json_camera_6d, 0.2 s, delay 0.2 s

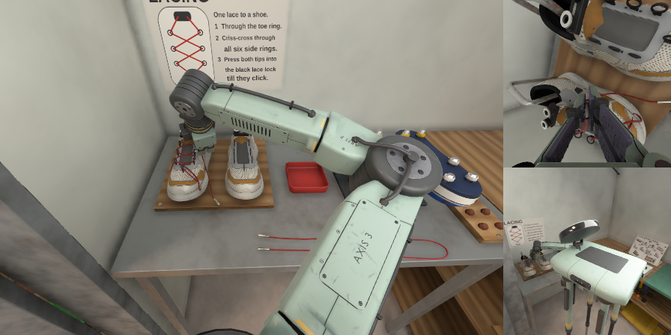R -136 -59 652, -11 32 94, 35 90 -26, 4. Base. Head -17 41. Camera 516, 0 -75 -66
{"arm": {"position": [-0.136, -0.059, 0.652], "rotation": [0.931, -0.301, 0.209, 0.349, 0.900, -0.262], "gripper": 0.004}, "base": [0.000, 0.000, 0.000], "head": [-0.299, 0.722]}

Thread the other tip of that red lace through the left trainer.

{"arm": {"position": [-0.126, -0.042, 0.630], "rotation": [0.963, 0.175, -0.207, -0.259, 0.816, -0.517], "gripper": 0.000}, "base": [0.000, 0.000, 0.000], "head": [-0.298, 0.721]}
